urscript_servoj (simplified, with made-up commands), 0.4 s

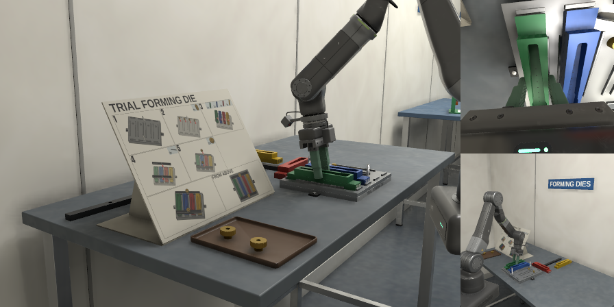R joints 3 38 99 4 53 17, 447 -74 52, -18 7 -98, -39 -92 1, 36. Torso joints 483. Base. Camera 390 1155 358, 24 -95 -21, -97 -24 0
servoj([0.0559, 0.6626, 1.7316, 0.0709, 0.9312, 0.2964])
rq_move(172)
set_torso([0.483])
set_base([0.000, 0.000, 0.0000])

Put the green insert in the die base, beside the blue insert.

servoj([0.0520, 0.6609, 1.7350, 0.0661, 0.9263, 0.3043])
rq_move(137)
set_base([0.000, 0.000, 0.0001])
